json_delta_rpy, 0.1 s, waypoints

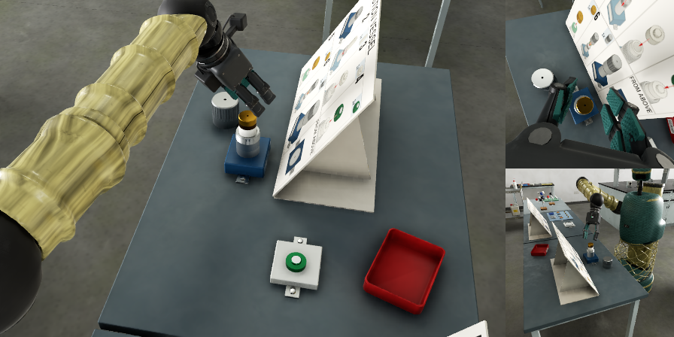R 858 192 171, 46 24 -85, 47 -88 0, 54. Base. Camera 692 -586 794, 15 68 -72, 98 -22 0

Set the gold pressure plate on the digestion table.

{"arm": {"position": {"x": 0.4, "y": 2.0, "z": -24.0}, "rotation": {"roll": -0.2, "pitch": 0.2, "yaw": 0.2}, "grip": 0.45}, "base": {"forward": 0.1, "left": 0.0, "turn_left": 0.0}}
